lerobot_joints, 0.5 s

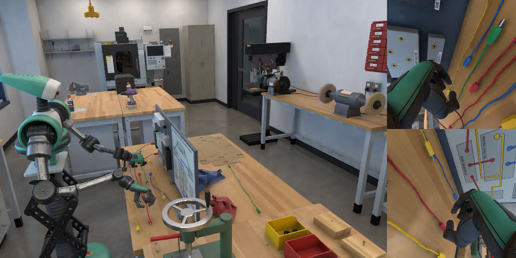R joints -2 43 -4 104 3 -60 9, 478 -457 51, 8 -56 -83, 100 5 6, 7, tips 18 31 107, 18 63 108, 6 43 74, -10 40 66, -21 39 60. L joints 38 1 -62 80 -22 -100 37, 494 25 62, 7 62 -78, -100 4 -6, 7, tips 17 -32 107, 18 -63 108, 7 -44 74, -10 -40 66, -21 -39 59. Torso joints 382. Base. Camera 374 -1691 854, 27 91 -31, 96 -29 -4
{"right_j1.pos": -2.1, "right_j2.pos": 43.1, "right_j3.pos": -4.2, "right_j4.pos": 104.2, "right_j5.pos": 3.1, "right_j6.pos": -59.6, "right_j7.pos": 8.8, "right_grip.pos": 7, "right_thumb_x.pos": 17.7, "right_thumb_y.pos": 31.1, "right_thumb_z.pos": 106.6, "right_index_x.pos": 17.7, "right_index_y.pos": 62.9, "right_index_z.pos": 107.8, "right_middle_x.pos": 6.1, "right_middle_y.pos": 43.3, "right_middle_z.pos": 74.2, "right_ring_x.pos": -10.0, "right_ring_y.pos": 40.2, "right_ring_z.pos": 66.4, "right_little_x.pos": -21.2, "right_little_y.pos": 38.9, "right_little_z.pos": 59.5, "left_j1.pos": 37.9, "left_j2.pos": 0.9, "left_j3.pos": -62.2, "left_j4.pos": 79.9, "left_j5.pos": -22.0, "left_j6.pos": -99.5, "left_j7.pos": 37.5, "left_grip.pos": 7, "left_thumb_x.pos": 17.1, "left_thumb_y.pos": -31.6, "left_thumb_z.pos": 106.7, "left_index_x.pos": 17.7, "left_index_y.pos": -62.9, "left_index_z.pos": 108.0, "left_middle_x.pos": 6.6, "left_middle_y.pos": -43.9, "left_middle_z.pos": 74.3, "left_ring_x.pos": -10.1, "left_ring_y.pos": -39.9, "left_ring_z.pos": 65.9, "left_little_x.pos": -21.2, "left_little_y.pos": -39.3, "left_little_z.pos": 59.4, "t1.pos": 382.3, "forward.pos": 0.0, "left.pos": 0.0, "turn_left.pos": 0.0}

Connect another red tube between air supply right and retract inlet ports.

{"right_j1.pos": -1.6, "right_j2.pos": 44.8, "right_j3.pos": -3.6, "right_j4.pos": 97.4, "right_j5.pos": 4.3, "right_j6.pos": -54.8, "right_j7.pos": 9.1, "right_grip.pos": 7, "right_thumb_x.pos": 17.7, "right_thumb_y.pos": 30.5, "right_thumb_z.pos": 106.5, "right_index_x.pos": 17.7, "right_index_y.pos": 62.4, "right_index_z.pos": 107.6, "right_middle_x.pos": 6.0, "right_middle_y.pos": 43.7, "right_middle_z.pos": 74.2, "right_ring_x.pos": -10.2, "right_ring_y.pos": 40.7, "right_ring_z.pos": 66.1, "right_little_x.pos": -20.9, "right_little_y.pos": 38.8, "right_little_z.pos": 59.6, "left_j1.pos": 40.6, "left_j2.pos": -3.2, "left_j3.pos": -66.1, "left_j4.pos": 69.9, "left_j5.pos": -19.2, "left_j6.pos": -98.9, "left_j7.pos": 45.3, "left_grip.pos": 7, "left_thumb_x.pos": 17.1, "left_thumb_y.pos": -31.6, "left_thumb_z.pos": 106.7, "left_index_x.pos": 17.6, "left_index_y.pos": -62.6, "left_index_z.pos": 108.0, "left_middle_x.pos": 6.5, "left_middle_y.pos": -43.5, "left_middle_z.pos": 74.1, "left_ring_x.pos": -10.2, "left_ring_y.pos": -39.9, "left_ring_z.pos": 65.9, "left_little_x.pos": -21.2, "left_little_y.pos": -39.6, "left_little_z.pos": 58.9, "t1.pos": 381.8, "forward.pos": -0.2, "left.pos": 0.0, "turn_left.pos": 0.0}
